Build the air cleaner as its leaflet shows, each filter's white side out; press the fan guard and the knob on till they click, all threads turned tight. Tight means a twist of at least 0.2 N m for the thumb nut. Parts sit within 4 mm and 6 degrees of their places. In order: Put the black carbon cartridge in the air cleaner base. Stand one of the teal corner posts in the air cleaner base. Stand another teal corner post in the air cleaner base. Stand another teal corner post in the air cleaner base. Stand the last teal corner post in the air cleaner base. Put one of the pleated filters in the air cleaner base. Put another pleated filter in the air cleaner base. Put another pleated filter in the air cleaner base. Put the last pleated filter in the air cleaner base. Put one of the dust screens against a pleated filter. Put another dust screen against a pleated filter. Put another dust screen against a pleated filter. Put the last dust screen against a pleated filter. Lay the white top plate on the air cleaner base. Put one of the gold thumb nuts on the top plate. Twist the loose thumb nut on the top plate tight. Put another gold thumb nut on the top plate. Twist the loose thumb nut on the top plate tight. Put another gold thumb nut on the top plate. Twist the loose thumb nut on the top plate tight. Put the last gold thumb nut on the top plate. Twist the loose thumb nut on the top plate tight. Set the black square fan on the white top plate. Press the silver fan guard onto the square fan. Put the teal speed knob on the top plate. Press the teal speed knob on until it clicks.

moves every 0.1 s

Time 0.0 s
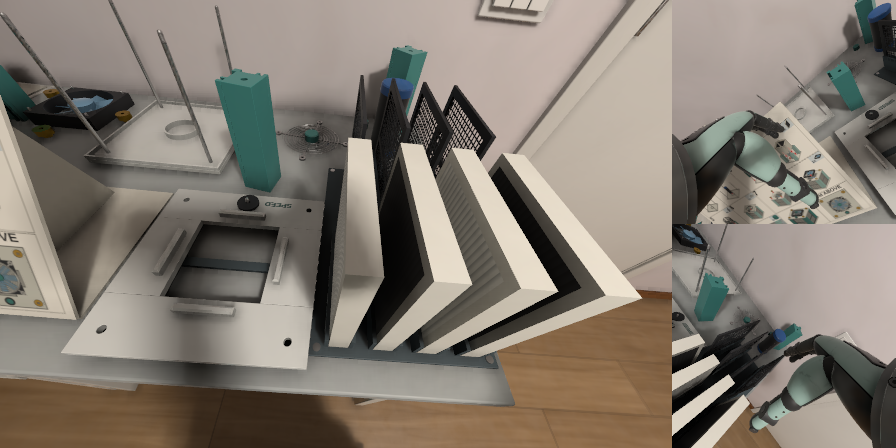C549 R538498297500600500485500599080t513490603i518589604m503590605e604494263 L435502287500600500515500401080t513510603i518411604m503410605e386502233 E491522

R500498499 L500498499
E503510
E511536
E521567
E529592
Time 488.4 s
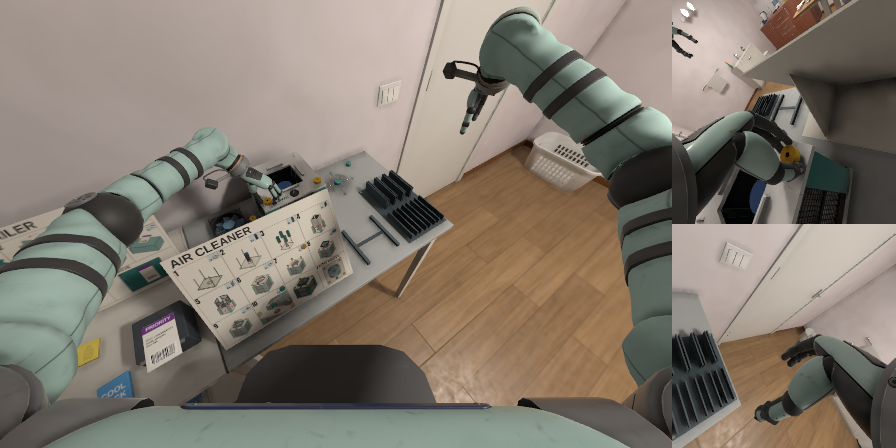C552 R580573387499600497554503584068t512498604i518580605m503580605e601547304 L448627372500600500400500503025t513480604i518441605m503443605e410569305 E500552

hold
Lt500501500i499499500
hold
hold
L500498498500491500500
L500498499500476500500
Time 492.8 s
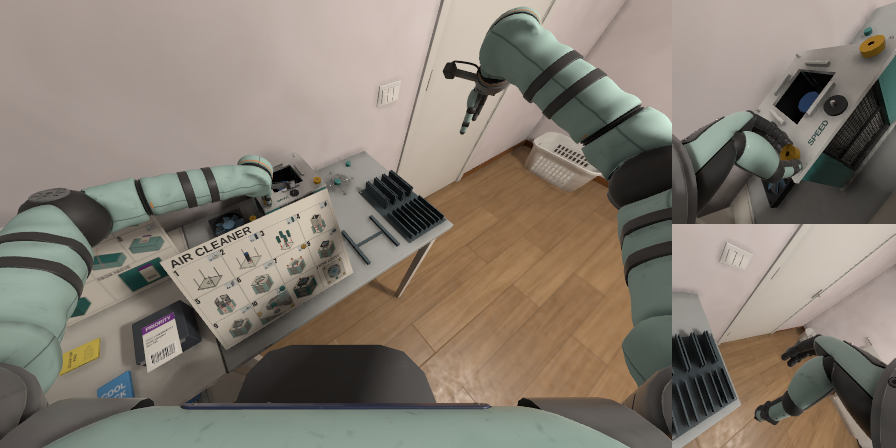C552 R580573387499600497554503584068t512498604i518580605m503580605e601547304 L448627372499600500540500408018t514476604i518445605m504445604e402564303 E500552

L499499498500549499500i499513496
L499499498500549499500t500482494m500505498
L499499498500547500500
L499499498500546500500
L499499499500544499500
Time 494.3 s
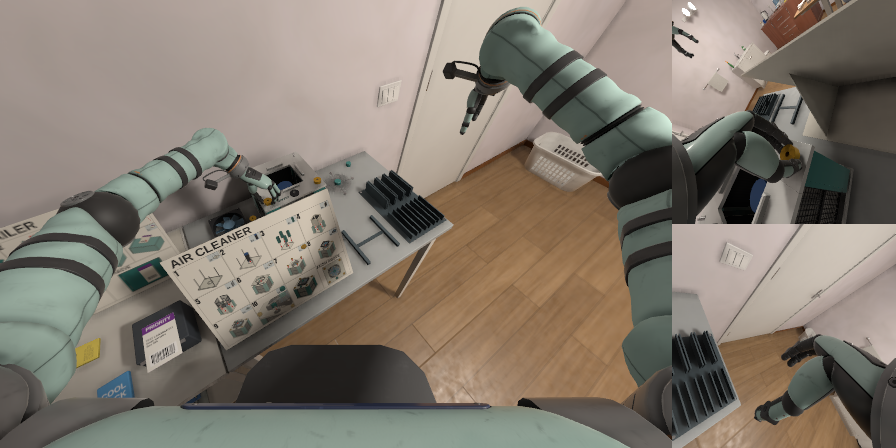C552 R580573387500600497554503584068t512498604i518580605m503580605e601547304 L448627372500600501400500502017t514475604i517445605m503445605e409568305 E500552

Lt499488497i500510497m500503499
hold
L501499499t500487496i499509497
hold
Lt500485495i499510497
Lt500483495i500511497m500504499
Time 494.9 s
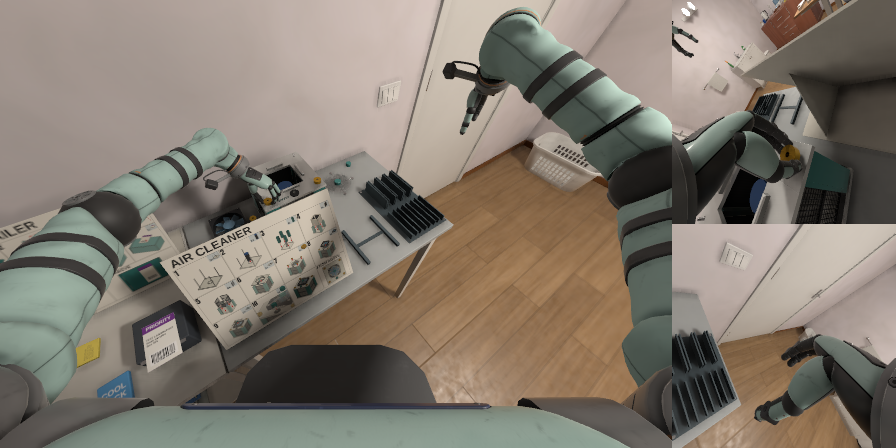C552 R580573387500600497554503584068t512498604i518580605m503580605e601547304 L448627372500600501400500502018t513476604i518446605m503445605e410568306 E500552

Lt501481493i500512496m500505498
Lt500487497i499508498m500503499
Lt500497500i499502500m500501500
Lt500501500i499499500m500499500
Lt500501500i500499500m500498500
Lt500501500i500498500m500497500
Lt500502500i500497500m500497500
L500498498t500505499i500494499m500495500
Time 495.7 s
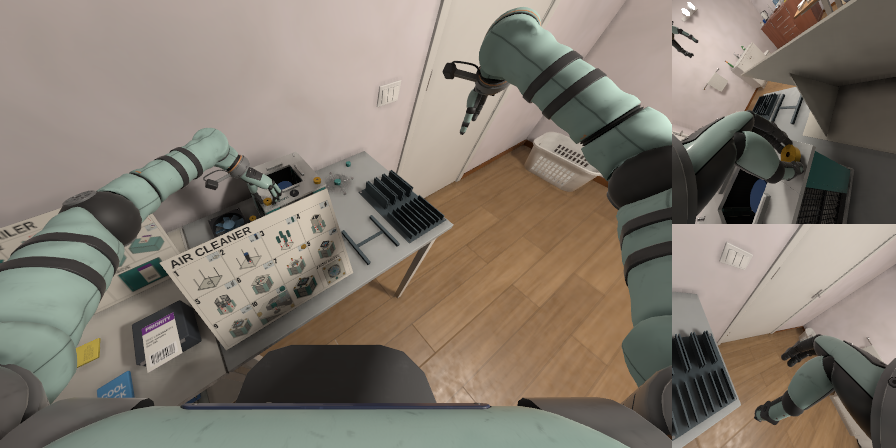C552 R580573387499600497554503584068t512498604i518580605m503580605e601547304 L448627372500600500400500502024t514479605i518443606m503442605e410568306 E500552

Lt499506499m500495500
Lt499504500i500497500
hold
hold
hold
L500498499500495500500
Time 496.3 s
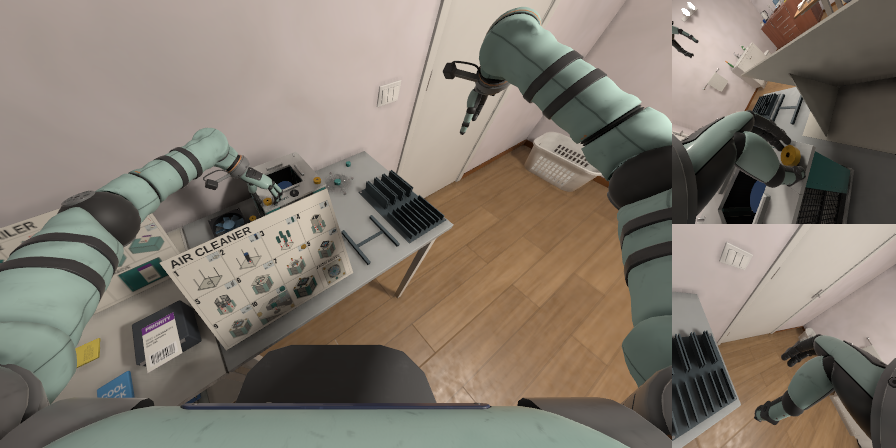C552 R580573387499600497554503584068t512498604i518580605m503580605e601547304 L448627372500600500400500502034t513485605i518438605m503438605e410568305 E500552

L500498499500481500500
L499498498500468500500e470495485
L499498498500459500500
L499499498500454500500
L500499498501455500500i500499500
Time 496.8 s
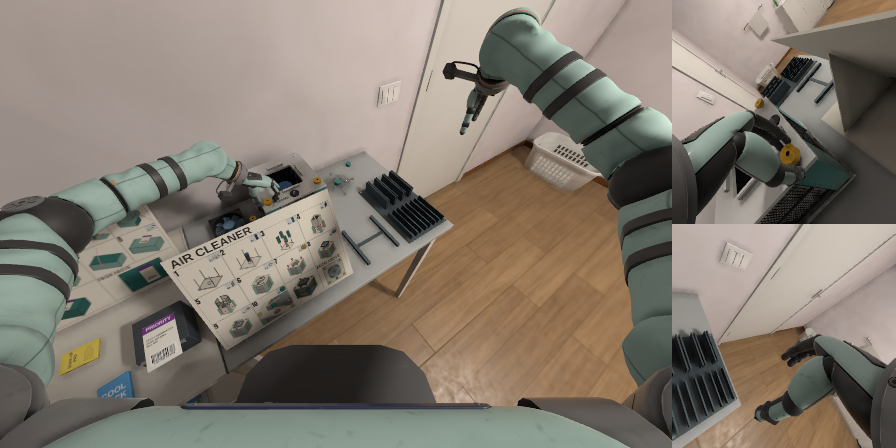C552 R580573387500600497554503584068t512498604i518580605m503580605e601547304 L448627372499600499417499444034t513485605i518438605m503438605e396563299 E500552

L501498498501457500500
L502498498500458499500e497491500
L502498499500459499500t500499500
L501498500501456500500
L500497500501453500500
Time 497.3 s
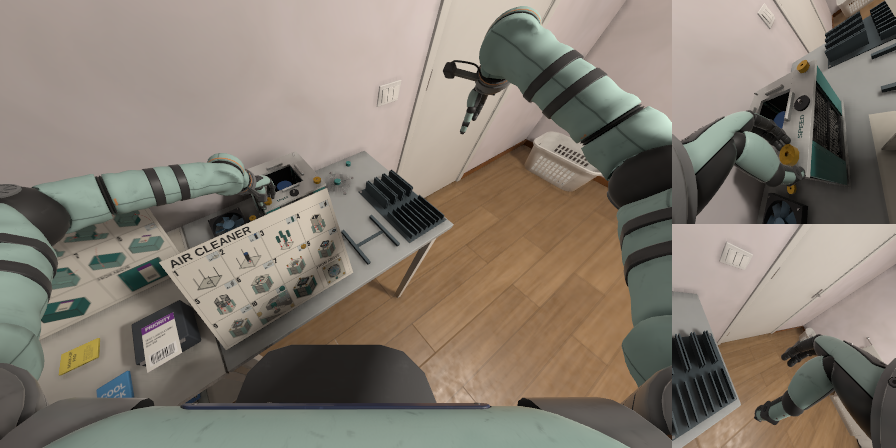C552 R580573387499600497554503584068t512498604i518580605m503580605e601547304 L448627372500600499484499401034t513484605i518437605m503438605e394559299 E500552

L499498499501452500500
L500498499501451501500
L500499499500451501500
L500499499500452501500
L500498499500455502500
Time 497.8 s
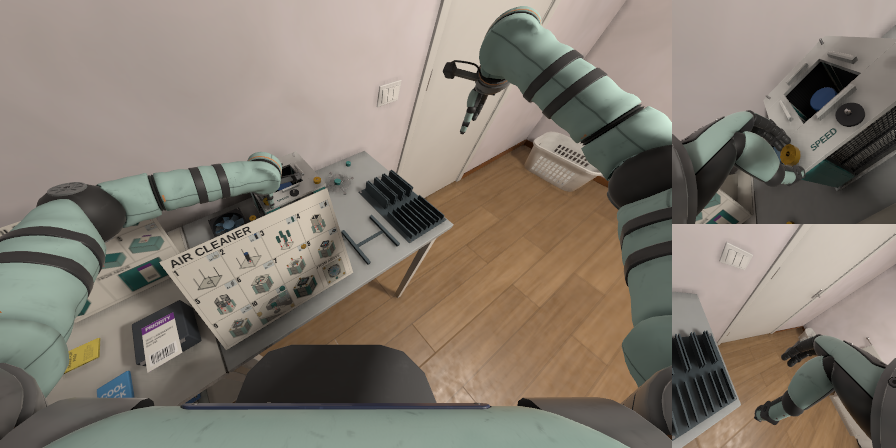C552 R580573387500600497554503584068t512498604i518580605m503580605e601547304 L448627372501600500562499421034t513484605i518437605m503438605e408564306 E500552

L500498498499460502500
L500498498499472501500
L500499498499488501500
hold
hold
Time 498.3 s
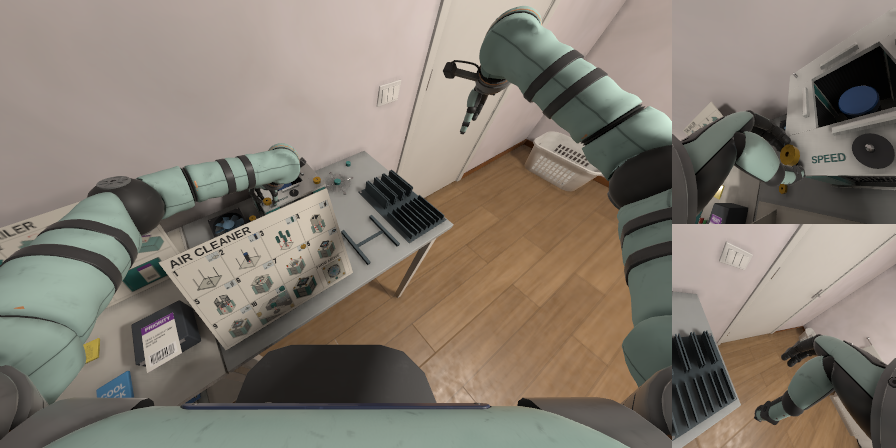C552 R580573387499600497554503584068t512498604i518580605m503580605e600547304 L448627372500600500592500461034t513484605i518437605m503438605e419565310 E500552

L499498498500500500500
hold
Lt500496500i500503500m500503500
Lt500495500i500505500m500504501
Lt500495500m500504501
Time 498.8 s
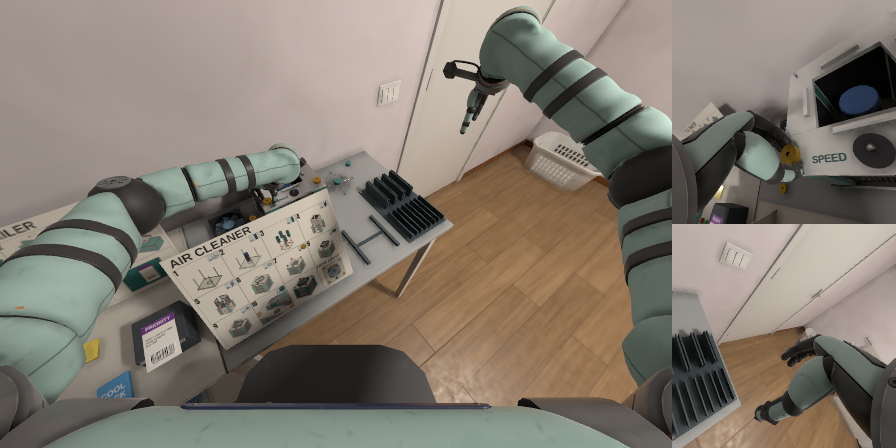C552 R580573387499600497554503584068t512498604i518580605m503580605e601547304 L448627372500600500592500461027t513480605i518441605m503440605e419565310 E500552

Lt500495500i500505500m500505500
Lt500495500i500505500m500506500
Lt500499500i500501500m500501500
Lt501492498i500505499m501502499
Lt501485495i500509497m501504498
Lt502481493i499512496m500506497
L499499499m500505498
L499499499500503500500t502481494i499514496m500507498
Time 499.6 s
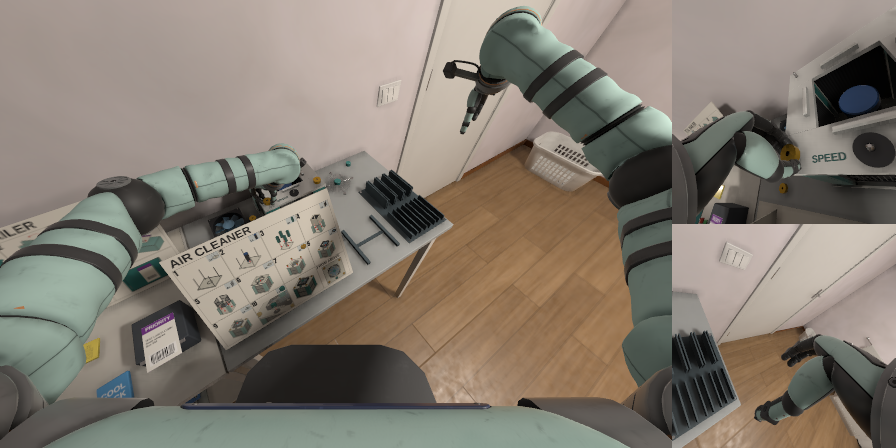C552 R580573387499600497554503584068t512498604i518580605m503580605e601547304 L448627372500600500592500461017t513475604i517444605m503446605e419565310 E500552

L498499499500516500500
L498499499500531499500m500506498
L499499498500541499500t502481493i500513496e468496488
L499499498500546500500
L499499499500548500500t502482494i500512496m501504498
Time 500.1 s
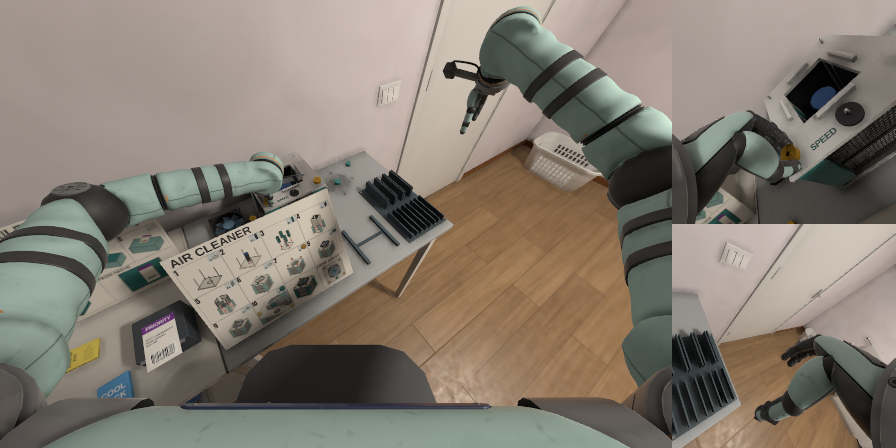C552 R580573387499600497554503584068t512498604i518580605m503580605e601547304 L448627372499600500555500416017t513475604i518445605m503447605e405564305 E500552

L499499499500548499500
L500499499500548499500
L500499499500548499500e481489489
L500500498500547499500
L500499498500545499500t502481494i499513496m500505499
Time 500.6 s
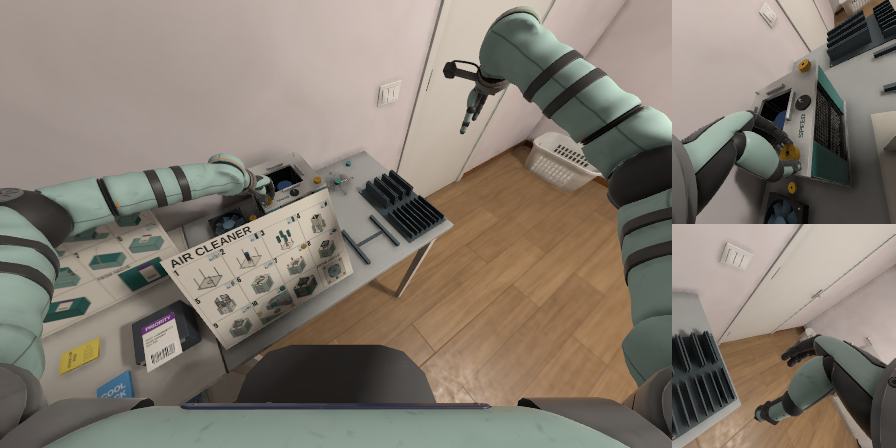C552 R580573387500600497554503584068t512498604i518580605m503580605e601547304 L448627372499600500468499405017t513475604i518444605m503446604e393559298 E500552

L500499499500543499500
L500499499500543500500
L500499499500545500500
L500499499500547499500t501483494
L501499499500544498500t501484494i500513496m501504498
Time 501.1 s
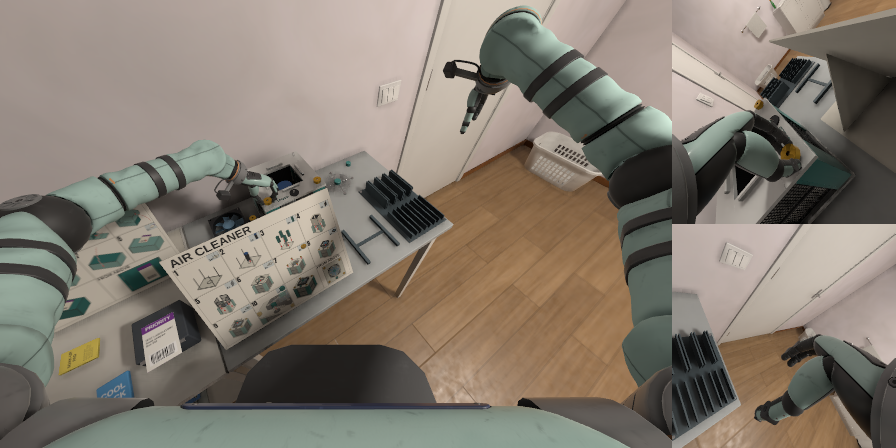C552 R580573387500600497554503584068t512498604i518580605m503580605e601547304 L447627372499600500408499462017t513475604i517444605m503446605e398565300 E500552

L501499498499539499500t500485495i500512496
L501499498500527500500
L501499498500511500500t501483494i499513496m500505498
Lt502481493
hold
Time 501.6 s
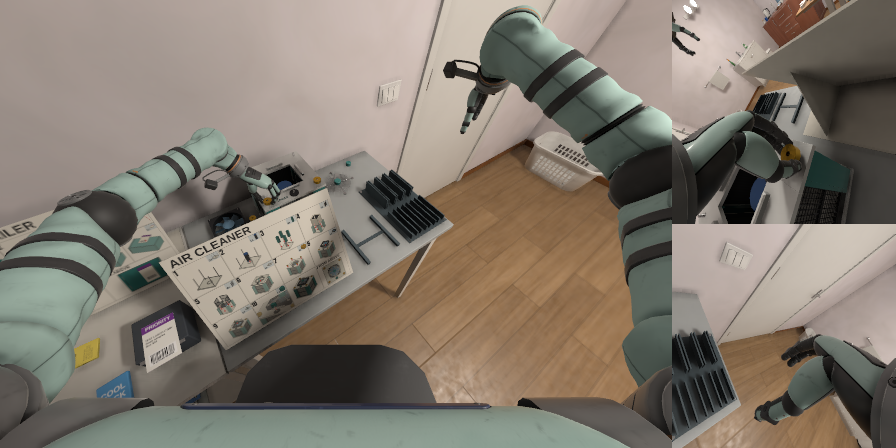C552 R580573387499600497554503584068t512498604i518580605m503580605e601546304 L447627372500600500400500500017t513475604i518445605m503446605e409568305 E500552

Lt502482494i499512497
Lt501492498i500505499m500502500
Lt500501500i500500499m501500500
Lt500501500i500499500m500499500
Lt500501500i500498500m500498500
Lt500501500i500498500m500497500
L500498498t500503500i500496500m500496500
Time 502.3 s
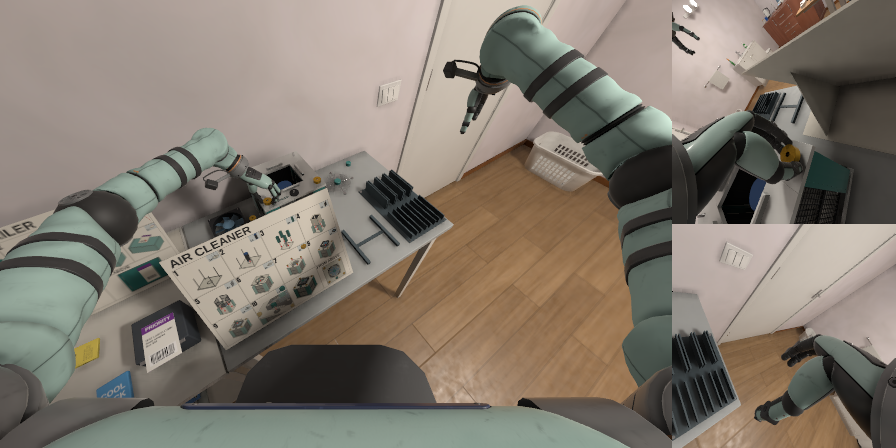C552 R580573387499600497554503584068t512498604i518580605m503580605e601546304 L448627372500600500400500500022t512478604i518442605m503444605e409568305 E500552

Lt500507500i500495500m500494500
hold
Lt500503500
Lm500498500
hold
hold
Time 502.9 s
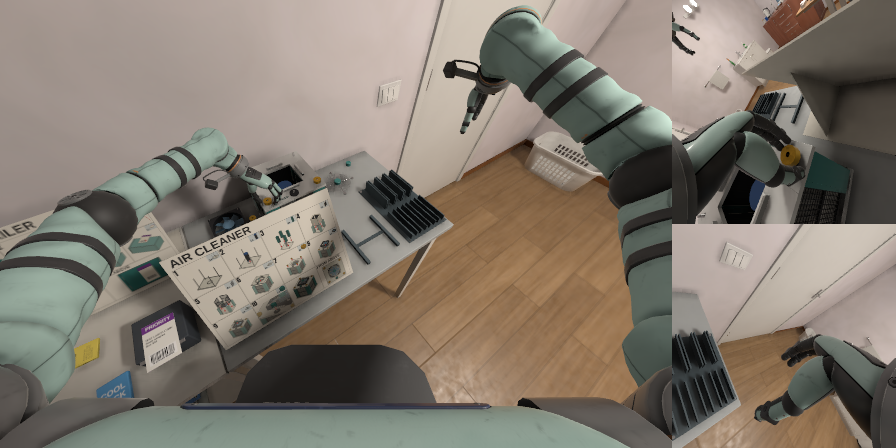C552 R580573387499600497554503584068t512498604i518580605m503580605e601546304 L448627372500600500400500500034t512484604i518437605m503437605e409568305 E500552

L500498498500490500500
L500498499500475500500
L500498498500463500500e469492483
L499498498501456500500
L499499498501455500500
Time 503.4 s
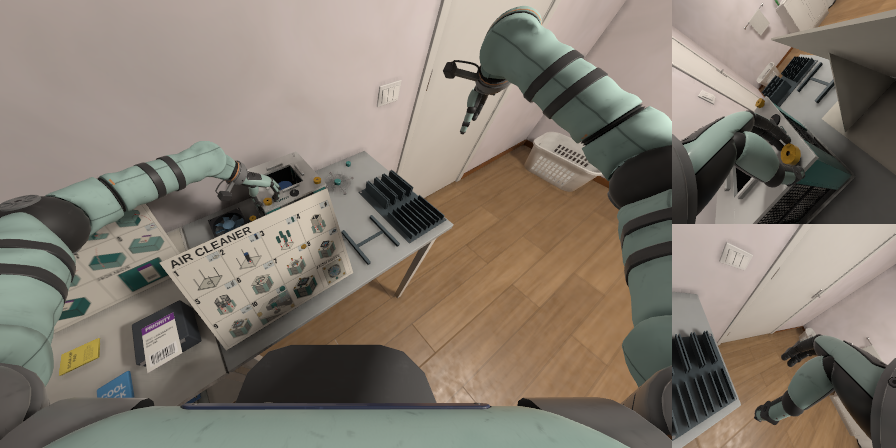C552 R580573387499600497554503584068t512498604i518580605m503580605e601547304 L447627372499600500413499451034t512484604i518437605m503437605e397564299 E500552

L501499498500457500500
L502498498500459499500
L502498498501459499500e499500499
L501498499501458500500
L500498500501455500500
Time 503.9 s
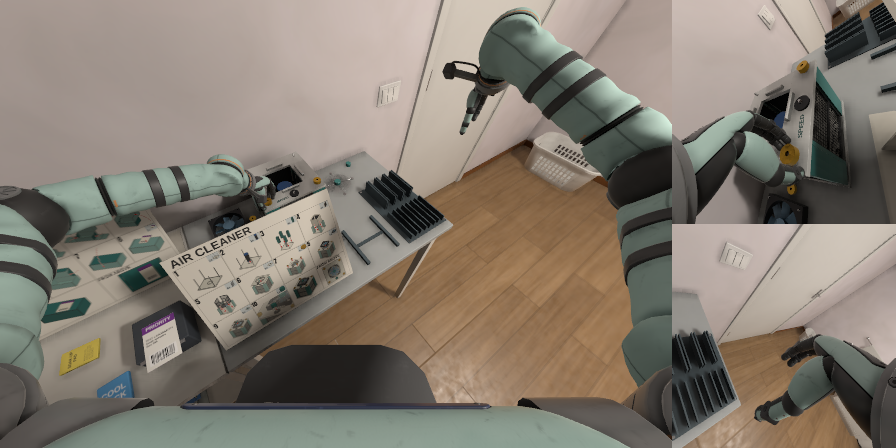C552 R580573387499600497554503584068t512498604i518580605m503580605e601547304 L448627372500600499483499401034t512484604i518437605m503437605e393559298 E500552

L500498500501453500500
L500498500501452501500
L500499500500452501500
L500499499500452501500e535505519
L500498498500453501500
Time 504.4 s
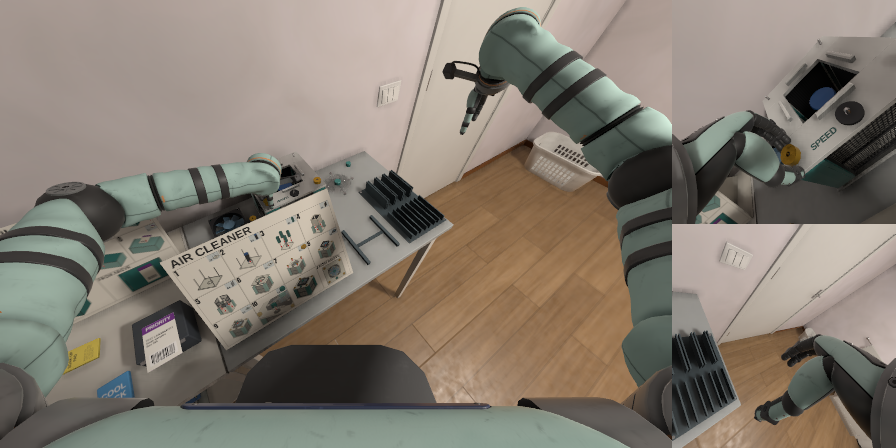C552 R580573387500600497554503584068t512498604i518580605m503580605e601547304 L448627372501600501567500426034t512484604i518437605m503437605e406564305 E500552

L500498499499458501500
L500498498499466501500
L500498497499480501500
hold
hold
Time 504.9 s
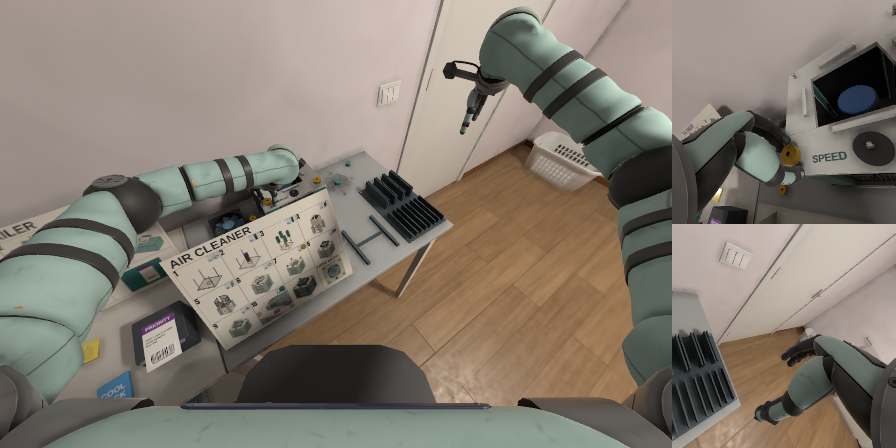C552 R580573387499600497554503584068t512498604i518580605m503580605e600547304 L448627372500600500591500459034t512484604i518437605m503437605e418565310 E500552

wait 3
L499499499
hold
L499499499
hold
hold
Lt500499500
Lt500495500i500504500m500505500
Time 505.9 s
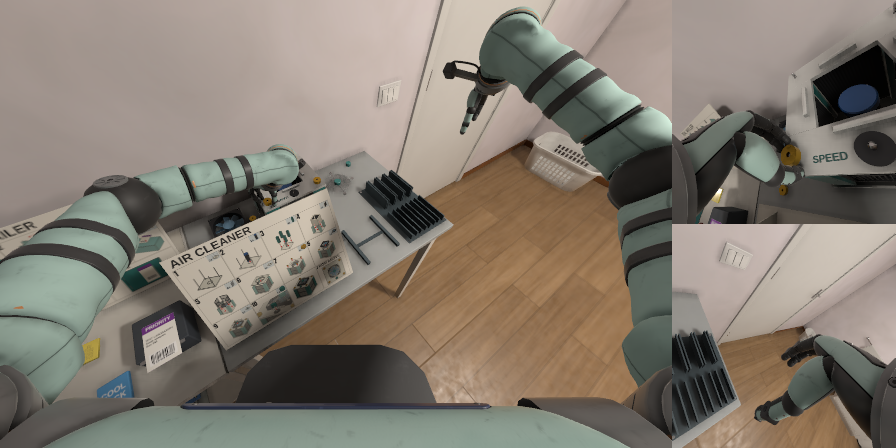C552 R580573387499600497554503584068t512498604i518580605m503580605e601547304 L447627372500600500591500459033t512483604i518438605m503437605e418565310 E500552

hold
Lt500495500i500504500m500505500
Lt500496500i500504500m500505500
Lt500501500i500504500m500505500
Li500504500
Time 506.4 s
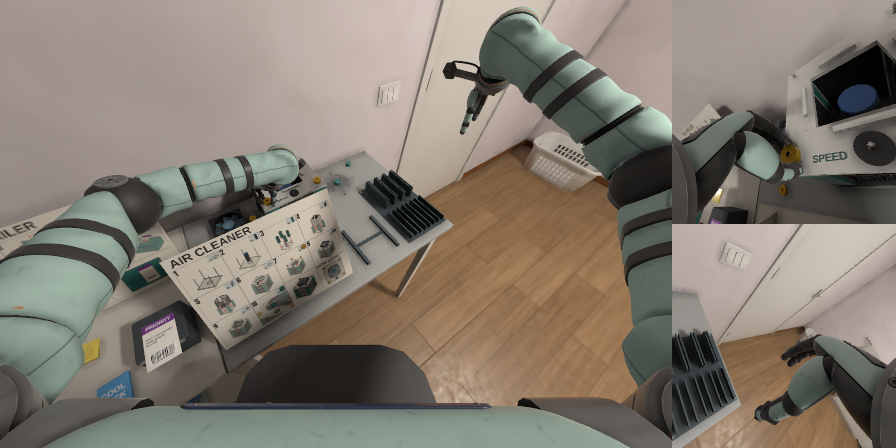C552 R580573387499600497554503584068t512498604i518580605m503580605e601547304 L447627372500600500591500459022t512480605i518444605m503446605e418565310 E500552

Lt501494499i500502500m500500499
Lt501488498i499504499m500501499
Lt501490498
Lt501490497i500506498m500503499
Lt501489497i500507498
Lt501487497i500509498m501504499
L499498499500509500500t501486497
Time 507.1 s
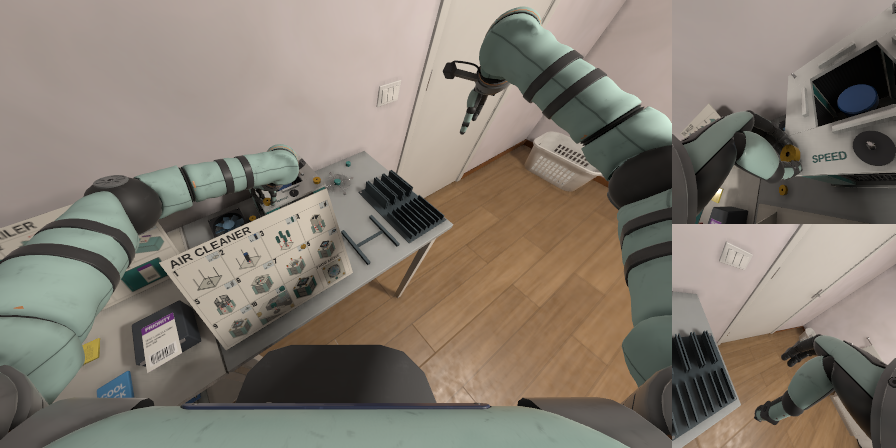C552 R580573387499600497554503584068t512498604i518580605m503580605e600547304 L447627372500600500591500459019t513477604i518445605m503446604e418565310 E500552

L499498499500524500500t500486496i499508497
L499499499500536500500m500504499
L499499499500543499500t501484495i499509497m500505498e467496486
L499499498500546499500t501482494i500511497m500506498
L499499498501547499500t501481493i500512496
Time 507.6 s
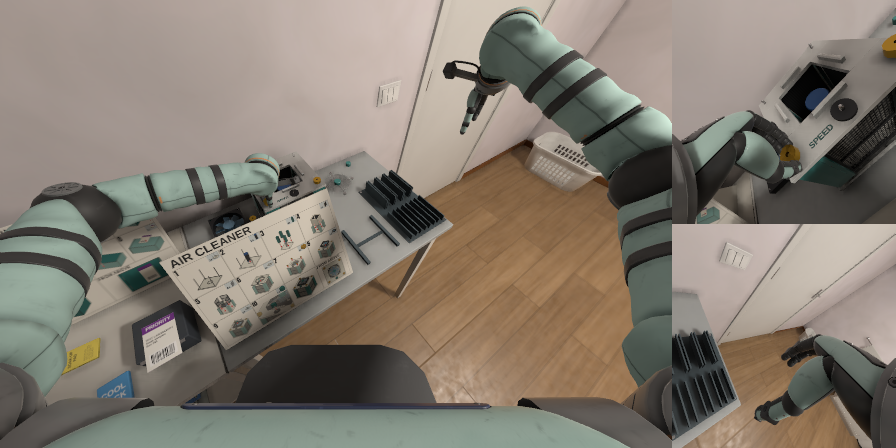C552 R580573387499600497554503584068t512498604i518580605m503580605e601547304 L448627372500600499553499415018t513477604i517445605m504446605e403563304 E500552

L499499499500547499500
L499499499500547500500t501481494e479489488
L499499499500547499500
L499499498500545499500
L499499499500543499500
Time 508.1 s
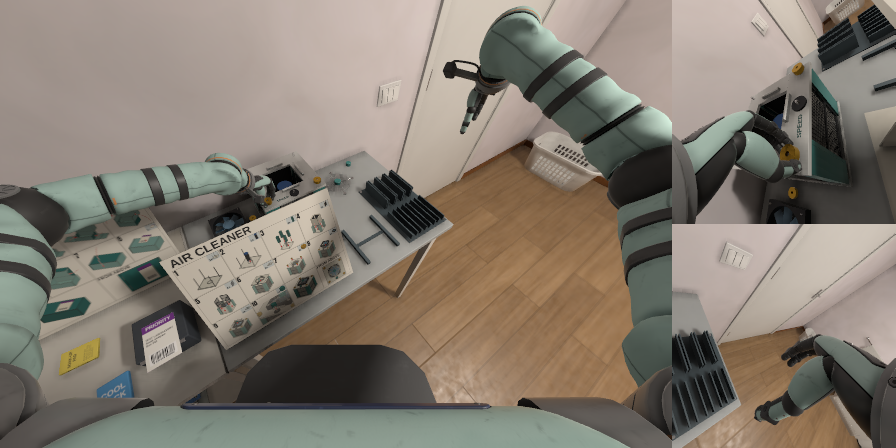C552 R580573387499600497554503584068t512498604i518580605m503580605e601547304 L448627372499600500460499408017t513475604i518445605m503446605e393558298 E500552

L499499499500542499500
L499498499500543499500
L499499500500545499500
L500499499500545499500
L500498499500541499500
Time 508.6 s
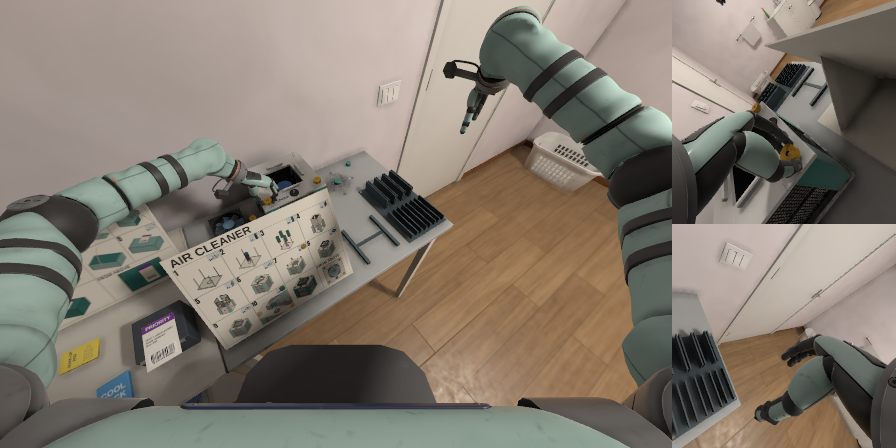C552 R580573387499600497554503584068t512498604i518580605m503580605e601547304 L447627372499600500406499467017t514475604i518445605m503446605e400566301 E500552

L500499499500533499500t499482494m500507497
L501498498500518499500
L500498498500506500500
hold
hold
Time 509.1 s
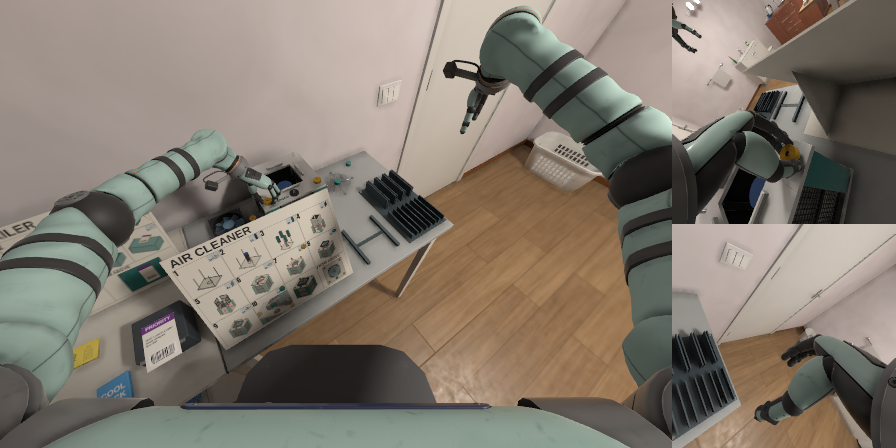C552 R580573387499600497554503584068t512498604i518580605m503580605e601547304 L447627372500600501400500498017t513476604i518445605m503446605e408568305 E500552

Lt500488497i499508498m501505499
Lt500497500i500502500m500501500
L500498499t500501500i500499500m500499500
Lt500501500i500499500
Lt500501499i500498499m500498499
Lt500502500i500498500m500497500
Lt500507500i500494500m500494500
Lt500506500
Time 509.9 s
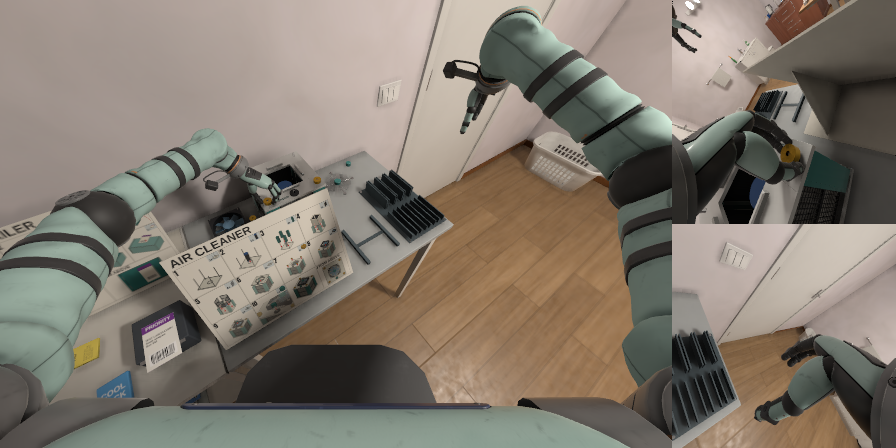C552 R580573387499600497554503584068t512498604i518580605m503580605e601547304 L447627372500600500400500498027t513480605i519441605m503441605e408568305 E500552

Li499497500
hold
hold
Lm500499500
L500498498500495500500
L500498499500481500500
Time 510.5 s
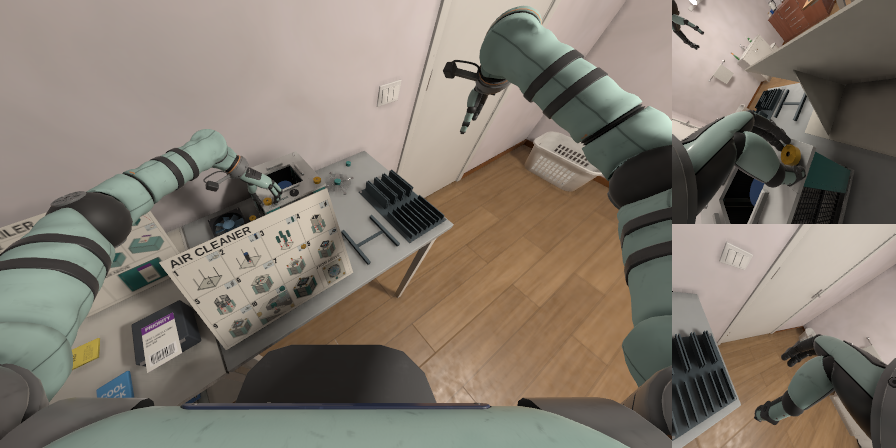C552 R580573387499600497554503584068t512498604i518580605m503580605e601546304 L448627372500600500400500490034t513484604i518438605m503437605e407568304 E500552

L499499499500467500500
L499499498500458500500e470486484
L499498498500454500500
L500498498501455500500
L502498498501458500500
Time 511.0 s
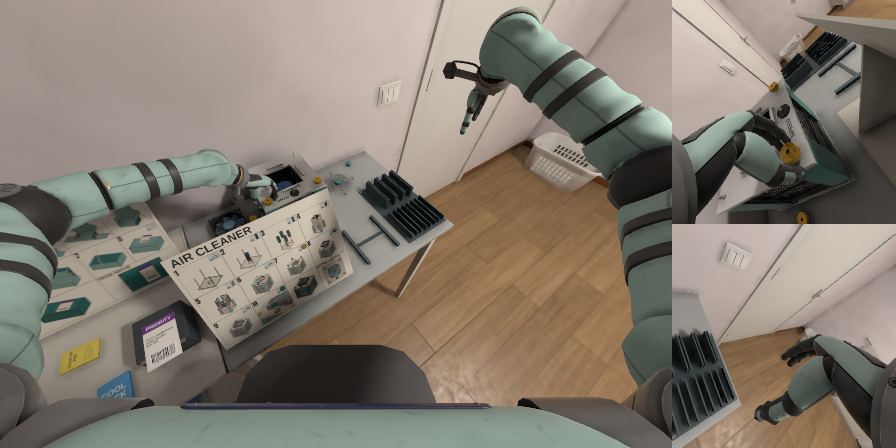C552 R580573387500600497554503584068t512498604i518580605m503580605e601547304 L447628372499600500437499422034t513484604i518438605m503437605e394558299 E500552

L502498498500458499500e499497500
L501498499500456499500
L500498500501453500500
L500498500501451501500t499500500
L500498500501451501500
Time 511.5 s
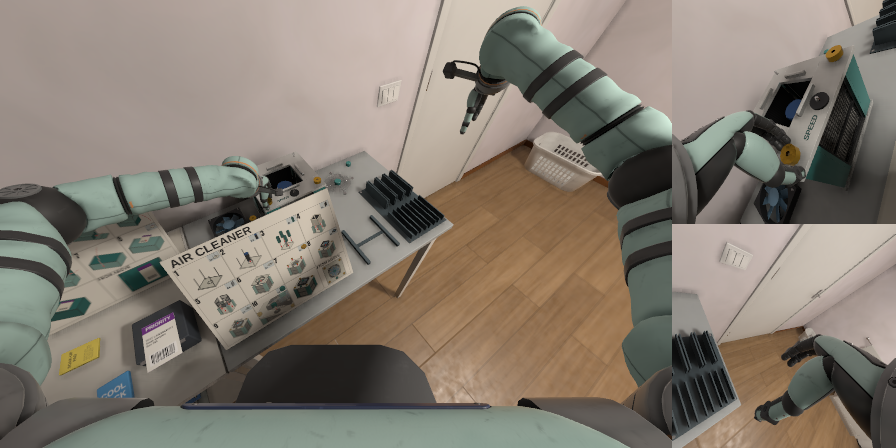C552 R580573387500600497554503584068t512498604i518580605m503580605e601547304 L448627372501600499510499401034t513484604i518438605m503437605e397560300 E500552

L500498500501451501500
L500498499500453501500
L500498498499458501500
L500498498499472502500
L500498498500488502500
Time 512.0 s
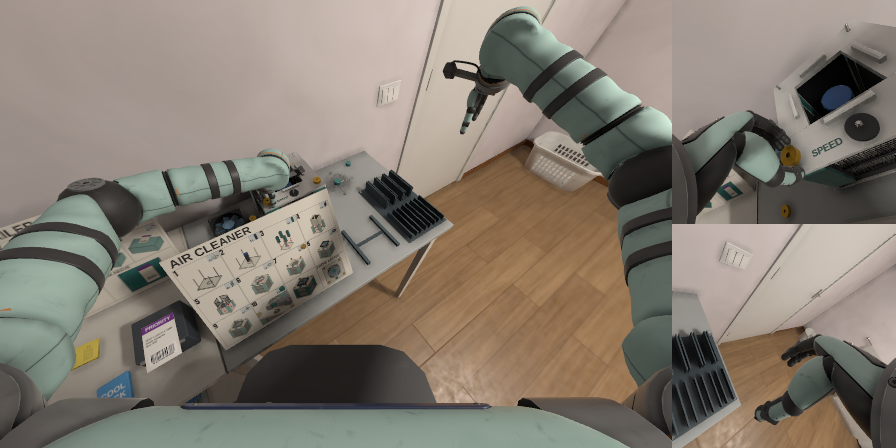C552 R580573387499600497554503584068t512498604i518580605m503580605e600547304 L447627372500600500578500437034t512484604i518438605m503437605e411564307 E500552

L499499498500497501500
hold
hold
hold
Lt500497500i500503500m500503500
Lt500495500i500504500m500504500
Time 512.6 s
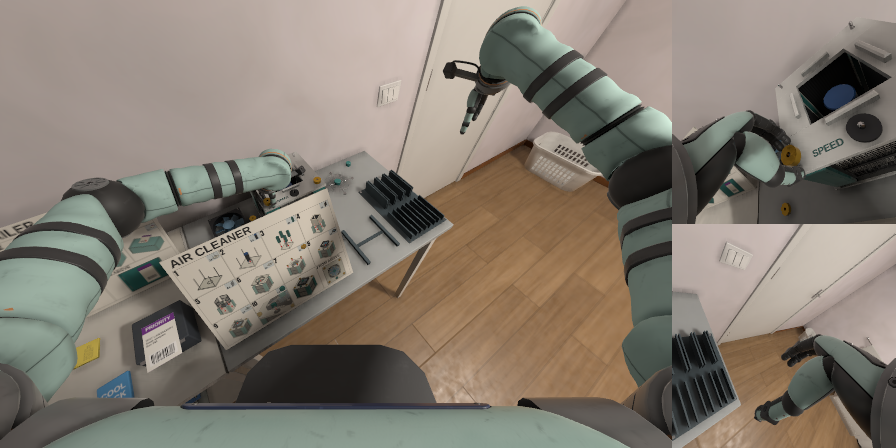C552 R580573387499600497554503584068t512498604i518580605m503580605e601547304 L447627372500600500578500438033t512484604i518438605m503438605e412564308 E500552

Lt500495500i500504500m500504500
Lt500496500i500504500m500504500
Lt500496500i500504500m500504500
Lt500496500i500504500m500504500
Lt500497499i500501500m501500500
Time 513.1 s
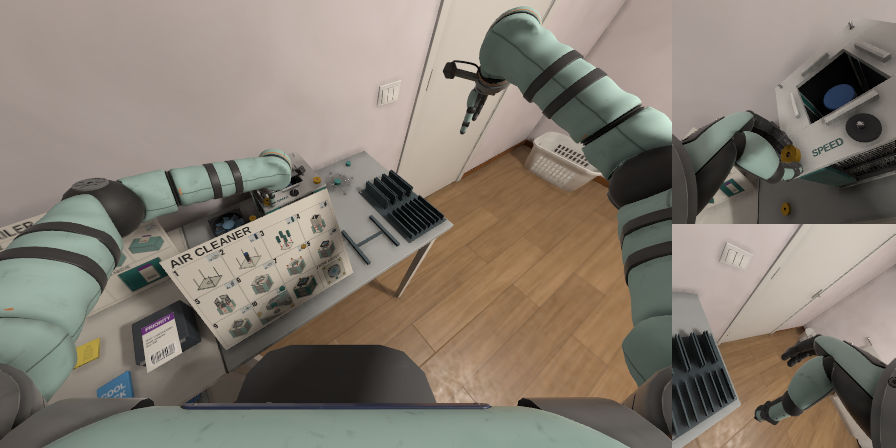C552 R580573387499600497554503584068t512498604i518580605m503580605e601547304 L447627372500600500578500438021t513478605i518444605m503445605e412564308 E500552

Lt501491498i500505499m500501500
Lt501486496i500508498m500502499
Li500508497
Lt501485496i499510497m500505499
hold
L499499499500504500500t501485495
L499499499500518500500i500510497e487496495
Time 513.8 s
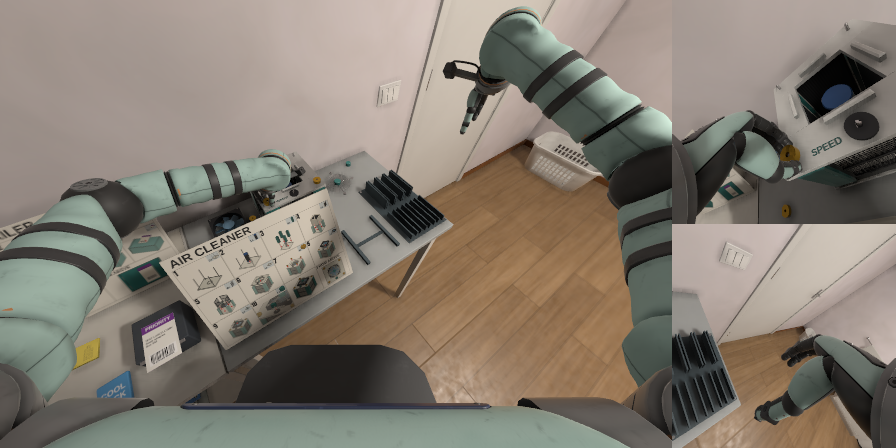C552 R580573387499600497554503584068t512498604i518580605m503580605e600547304 L448627372500600500574500433018t513476604i517445605m503446605e412564308 E500552

L499499498500533500500t501483495m501504498
L498499498500544499500t501482494i500512496m501505498
L498499499500550499500t501481494
L499499499500553500500
L499499498500552500500e479488488
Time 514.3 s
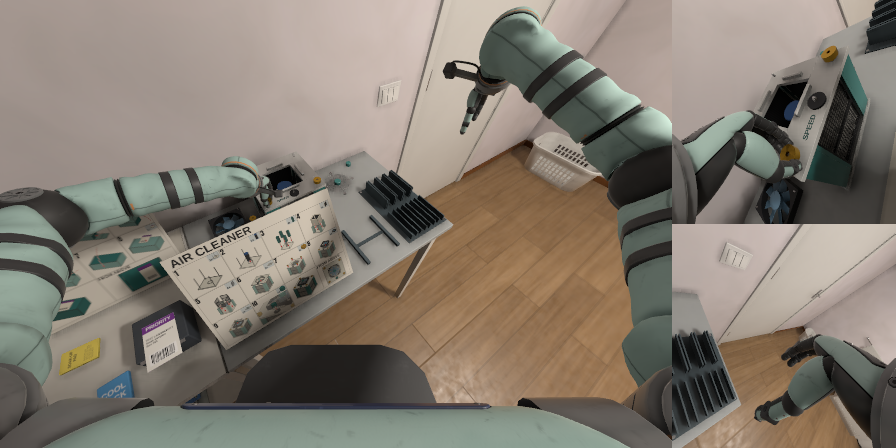C552 R580573387499600497554503584068t512498604i518580605m503580605e601547304 L448628372499600499496499400017t514476604i518445605m504446605e397562300 E500552

L499499498500548499500
L499499498500544499500
L499499499500542499500
L499499500500541499500e505518500
L499499500500543499500
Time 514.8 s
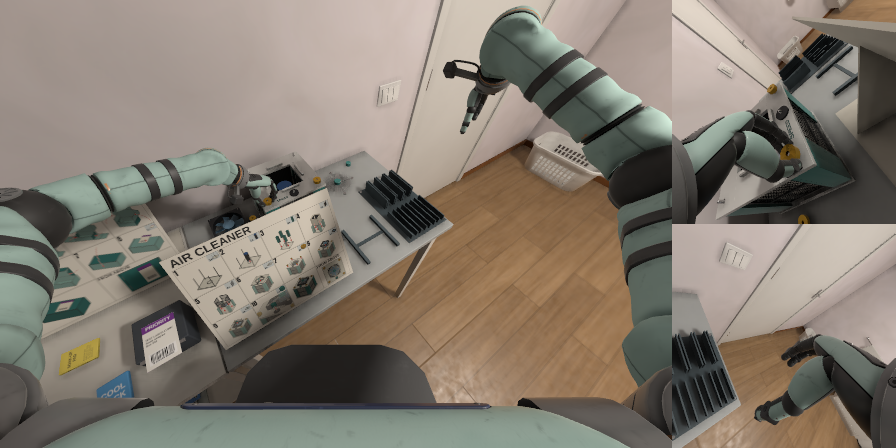C552 R580573387499600497554503584068t512498604i518580605m503580605e601546304 L447627372499600500424499435017t514475604i518445605m504445605e394560298 E500552

L499499499500547499500
L499499499500550499500
L500499499500547499500t498483494i499514496
L501499499500538499500
L501498498500522500500
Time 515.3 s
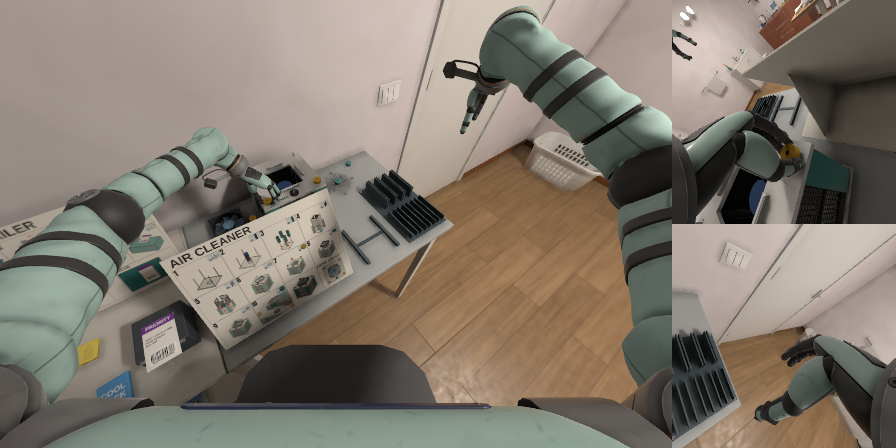C552 R580573387499600497554503584068t512498604i518580605m503580605e601547304 L447627372501600500400501508017t516475604i518445605m504446605e411568306 E500552

hold
hold
hold
Lt496482494
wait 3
Lt496488496i499509497m500504498
Lt499496499i500503499m500501499
Lt500501500i500499500m500499500
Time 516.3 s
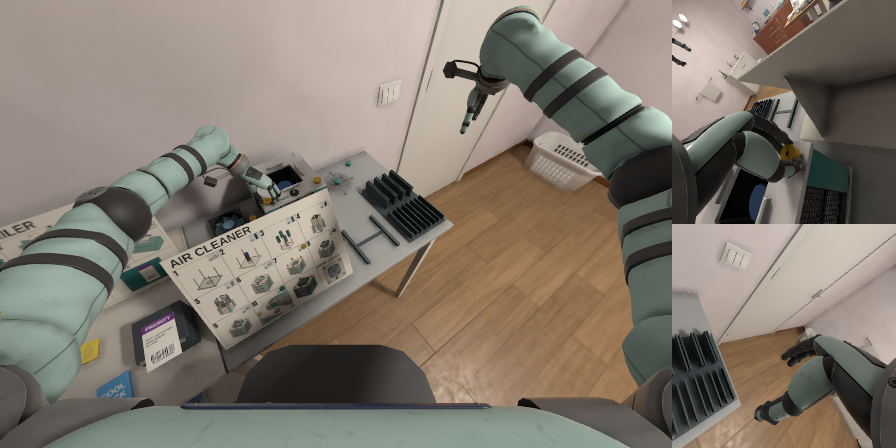C552 R580573387499600497554503584068t512498604i518580605m503580605e601546304 L447627372500600500401500511018t516476604i518445605m503446605e414568307 E500552

Lt500501500i500499500m500498500
Lt500501500i500498500m500498500
Lt499502500i500498500m500497500
Lt499506500i500494500m500494500
Lt497507500
Lt498505500m500496501
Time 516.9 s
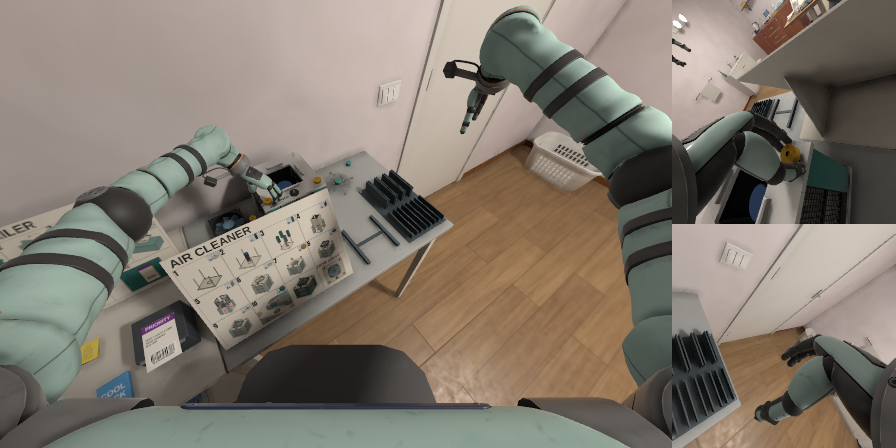C552 R580573387499600497554503584068t512498604i518580605m503580605e601546304 L448627372500600500401500511031t515482604i518438605m503439605e414568307 E500552

Lt498502500
hold
hold
L500498499500497500500
L500498499500484500500
L500499498500471500500
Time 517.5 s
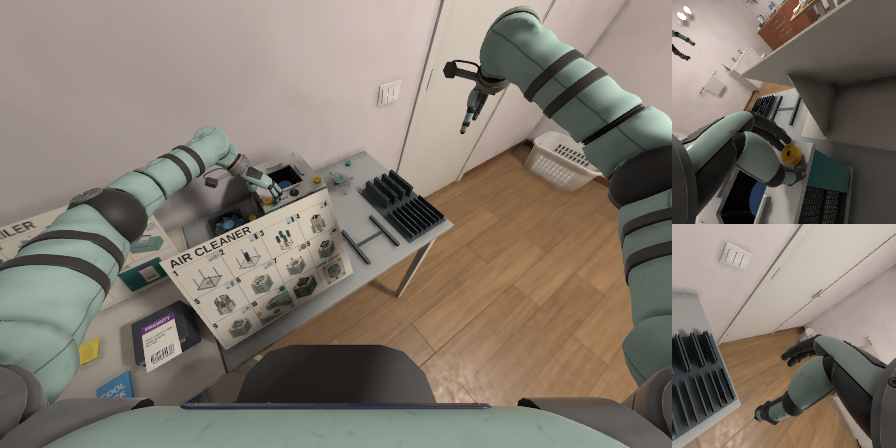C552 R580573387499600497554503584068t512498604i518580605m503580605e601546304 L448627372500600500400500506034t513484604i518437605m503438606e410568306 E500552

L499498497501462500500
L499498498501456500500e466487482
L499498498501454500500
L500498498501455499500
L502499498501460499500
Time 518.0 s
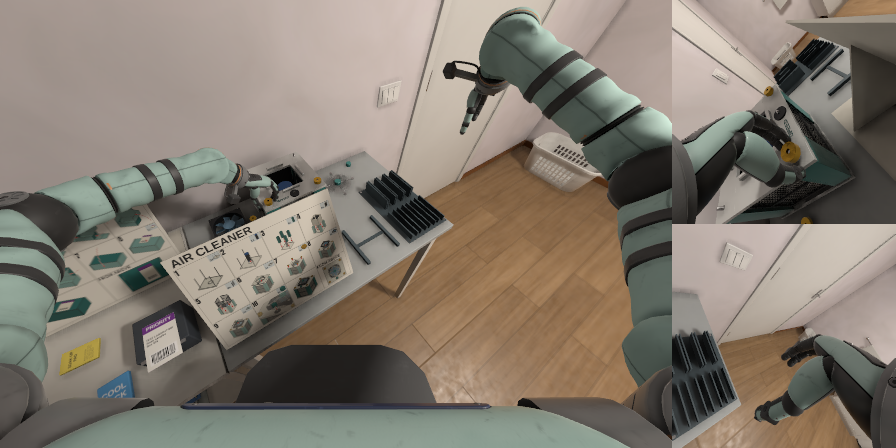C552 R580573387500600497554503584068t512498604i518580605m503580605e601547304 L447628372498600500431499428034t513484604i518437605m503438606e394560298 E500552

L502498498500468499500
L502498499500482499500
L500498499501494499500
hold
hold
